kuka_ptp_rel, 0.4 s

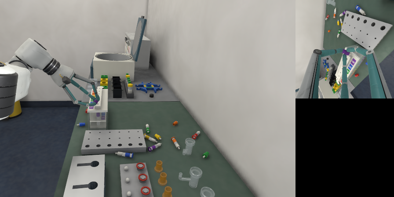R joints 63 62 -76 101 30 -86 -59, 664 -536 182, 42 -56 -71, -6 77 -64, 14, tips 0 -13 197, 12 7 198, -12 6 198. Torso joints 402. Base. Camera -43 -864 541, 91 13 -40, 17 -98 8

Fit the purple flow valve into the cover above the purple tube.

PTP_REL {A1 1.11, A2 -9.66, A3 -13.18, A4 -11.27, A5 -22.35, A6 -6.00, A7 -2.09}
GRIP(0.1)
